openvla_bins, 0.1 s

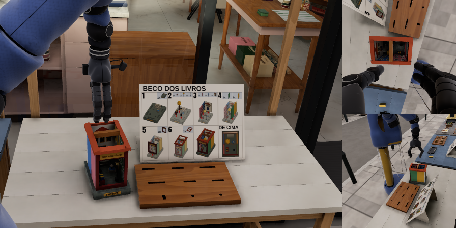R -229 -16 1377, -9 88 47, 31 47 -83, 75, tips 0 -50 177, 15 48 178, -15 48 178. Base. Camera 993, 8 -87 -49

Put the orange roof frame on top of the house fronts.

done
